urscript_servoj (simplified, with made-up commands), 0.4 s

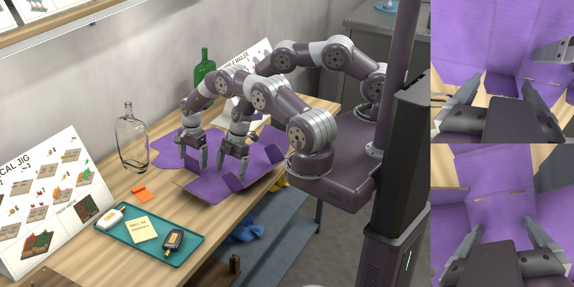R joints -22 60 30 67 45 23 -109, 466 45 799, 0 30 -95, 100 -1 0, 94. L joints -8 73 11 52 -1 44 -80, 585 113 835, 0 1 -100, -100 -3 0, 92. Torso joints 776. Base. Camera -522 1204 1882, 57 -63 -53, -74 -67 -1
right: servoj([-0.3920, 1.0387, 0.5156, 1.1746, 0.7916, 0.4009, -1.9046])
right: rq_move(0)
left: servoj([-0.1483, 1.2696, 0.1901, 0.9082, -0.0104, 0.7687, -1.3880])
left: rq_move(6)
set_torso([0.776])
set_base([0.000, 0.000, 0.0000])

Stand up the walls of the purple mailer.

right: servoj([-0.3851, 1.0846, 0.5083, 1.1310, 0.7959, 0.4078, -1.9122])
left: servoj([-0.1483, 1.2890, 0.1788, 0.8873, -0.0114, 0.7846, -1.3868])
